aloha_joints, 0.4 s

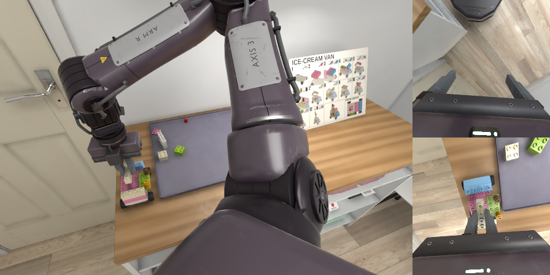R joints -35 136 32 117 -61 26 22, 438 -265 110, 0 0 -100, -78 -62 0, 14. L joints 121 21 -115 93 -76 28 159, 504 90 140, 0 0 -100, 0 100 0, 110. Torso joints 629. Base. Head -63 43. Camera 93 -74 545, 33 -65 -68, -89 -45 0
[2.110, 0.371, -2.004, 1.621, -1.325, 0.484, 2.771, 1.00, -0.609, 2.381, 0.553, 2.038, -1.062, 0.460, 0.379, 0.13, 0.629, 0.000, 0.000, 0.000, -1.098, 0.752]

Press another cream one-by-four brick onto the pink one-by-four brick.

[2.109, 0.373, -2.004, 1.623, -1.324, 0.483, 2.772, 1.00, -0.715, 2.392, 0.665, 2.004, -1.094, 0.427, 0.309, 0.00, 0.629, 0.000, 0.000, 0.000, -1.098, 0.752]
